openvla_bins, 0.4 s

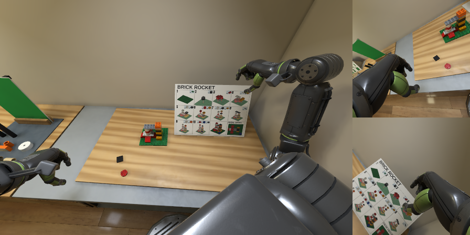R 267 -135 526, -12 35 93, -38 -88 28, 31, tips 15 15 124, 15 79 125, 6 43 74, -10 40 66, -21 39 60. L -356 174 418, 1 70 72, 27 69 -67, 28, tips 15 -17 124, 15 -77 125, 6 -44 74, -10 -40 66, -22 -39 60. Base. Head -31 46. Camera 663, 0 -70 -72

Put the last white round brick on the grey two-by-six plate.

193 148 161 103 152 145 83 128 128 128 128 128 128 128 128 128 128 128 128 128 128 128 128 128 128 128 128 128 74 128 128 128 128 128 128 128 128 128 128 128 128 128 128 128 128 128 128 128 128
